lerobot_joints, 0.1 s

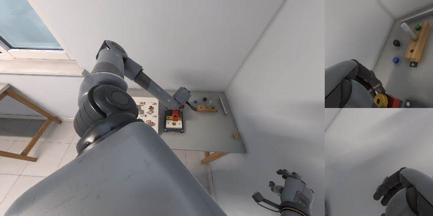R joints -23 48 -26 128 -33 -39 72, 468 -237 1005, 48 0 -88, 88 0 48, 36, tips 17 20 123, 26 73 125, 6 73 124, -13 40 66. L joints 48 79 -91 117 16 -59 96, 507 324 926, -5 19 -98, -97 -25 0, 19, tips 17 -29 123, 25 -66 124, 6 -64 124, -13 -40 60. Torso joints 793. Base. Head 50 55. Camera 96 55 1537, 37 44 -82, 77 -64 0
{"right_j1.pos": -23.1, "right_j2.pos": 48.4, "right_j3.pos": -26.3, "right_j4.pos": 128.3, "right_j5.pos": -33.0, "right_j6.pos": -39.3, "right_j7.pos": 71.9, "right_grip.pos": 38, "right_thumb_x.pos": 17.1, "right_thumb_y.pos": 20.5, "right_thumb_z.pos": 123.5, "right_index_x.pos": 25.9, "right_index_y.pos": 73.1, "right_index_z.pos": 125.0, "right_middle_x.pos": 5.6, "right_middle_y.pos": 73.2, "right_middle_z.pos": 124.3, "right_ring_x.pos": -13.1, "right_ring_y.pos": 40.1, "right_ring_z.pos": 66.3, "left_j1.pos": 47.6, "left_j2.pos": 79.3, "left_j3.pos": -91.2, "left_j4.pos": 117.2, "left_j5.pos": 16.1, "left_j6.pos": -59.4, "left_j7.pos": 96.1, "left_grip.pos": 20, "left_thumb_x.pos": 17.1, "left_thumb_y.pos": -29.3, "left_thumb_z.pos": 123.2, "left_index_x.pos": 25.2, "left_index_y.pos": -65.7, "left_index_z.pos": 124.4, "left_middle_x.pos": 5.6, "left_middle_y.pos": -64.4, "left_middle_z.pos": 124.2, "left_ring_x.pos": -13.2, "left_ring_y.pos": -40.3, "left_ring_z.pos": 60.3, "t1.pos": 792.8, "forward.pos": 0.0, "left.pos": 0.0, "turn_left.pos": 0.0, "pan.pos": 50.3, "tilt.pos": 55.0}

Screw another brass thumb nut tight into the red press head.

{"right_j1.pos": -23.0, "right_j2.pos": 48.6, "right_j3.pos": -26.3, "right_j4.pos": 128.5, "right_j5.pos": -32.6, "right_j6.pos": -39.6, "right_j7.pos": 71.8, "right_grip.pos": 38, "right_thumb_x.pos": 17.1, "right_thumb_y.pos": 20.6, "right_thumb_z.pos": 123.5, "right_index_x.pos": 25.6, "right_index_y.pos": 73.0, "right_index_z.pos": 125.0, "right_middle_x.pos": 5.6, "right_middle_y.pos": 73.3, "right_middle_z.pos": 124.3, "right_ring_x.pos": -13.2, "right_ring_y.pos": 40.1, "right_ring_z.pos": 66.4, "left_j1.pos": 48.4, "left_j2.pos": 84.6, "left_j3.pos": -94.8, "left_j4.pos": 116.6, "left_j5.pos": 8.5, "left_j6.pos": -42.3, "left_j7.pos": 87.2, "left_grip.pos": 4, "left_thumb_x.pos": 17.1, "left_thumb_y.pos": -36.8, "left_thumb_z.pos": 121.2, "left_index_x.pos": 25.2, "left_index_y.pos": -62.2, "left_index_z.pos": 123.3, "left_middle_x.pos": 5.6, "left_middle_y.pos": -60.8, "left_middle_z.pos": 122.7, "left_ring_x.pos": -13.2, "left_ring_y.pos": -40.3, "left_ring_z.pos": 58.9, "t1.pos": 791.0, "forward.pos": 0.0, "left.pos": 0.0, "turn_left.pos": 0.0, "pan.pos": 50.2, "tilt.pos": 55.0}
